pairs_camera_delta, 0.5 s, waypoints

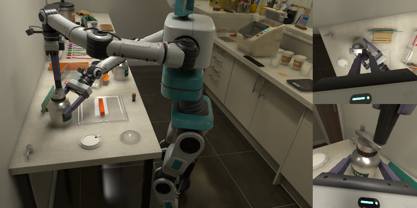R -457 26 1183, -54 73 -42, -82 -33 47, 99. L -446 -128 1133, -7 86 50, -24 -50 83, 27. Base. Camera 1521, 7 -86 -50

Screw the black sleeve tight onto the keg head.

R: position x=+0 y=+0 z=+0 rotation rx=+0.0 ry=-0.1 rz=+0.1 grip=-10 | L: position x=+1 y=+0 z=+0 rotation rx=-4.1 ry=+50.4 rz=+29.2 grip=-5 | base forward=+0 left=+0 turn_left=+0.0
